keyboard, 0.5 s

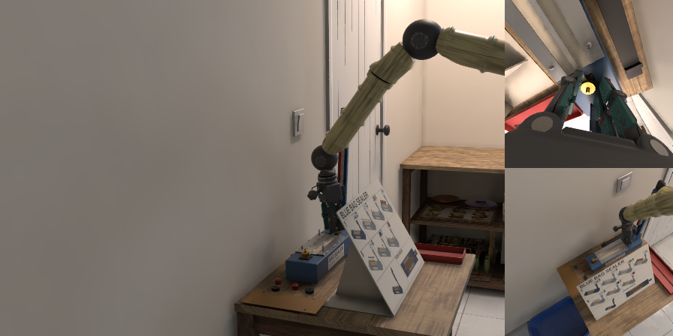R 252 595 1987, 13 99 4, -30 0 95, 31. Base. Camera 691, -1 19 98, 100 3 0

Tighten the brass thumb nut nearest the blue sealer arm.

> d1 f1 s1 q53
